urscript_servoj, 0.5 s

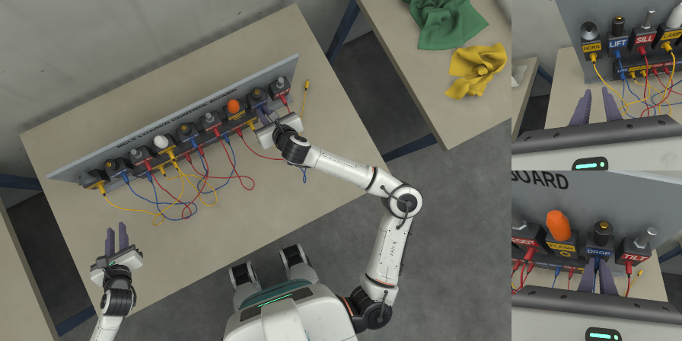R joints 110 34 -102 85 -105 60 50, 687 -159 227, 68 9 -73, 13 -99 0, 12. L joints 123 85 -100 128 -109 77 52, 485 381 241, 71 9 -70, 13 -99 0, 26. Torso joints 306. Base. Camera 398 -32 1284, 11 -4 -99, -34 -94 0
servoj([1.9235, 0.5902, -1.7733, 1.4761, -1.8306, 1.0549, 0.8720]) # right
rq_move(231) # right
servoj([2.1532, 1.4838, -1.7510, 2.2387, -1.8944, 1.3508, 0.9025]) # left
rq_move(202) # left
set_torso([0.306])
set_base([0.000, 0.000, 0.0000])

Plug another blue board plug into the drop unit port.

servoj([1.9278, 0.6177, -1.7753, 1.5300, -1.8752, 1.0427, 0.9147]) # right
rq_move(255) # right
servoj([2.1539, 1.4852, -1.7503, 2.2397, -1.8936, 1.3512, 0.9019]) # left
set_base([0.000, 0.000, 0.0010])
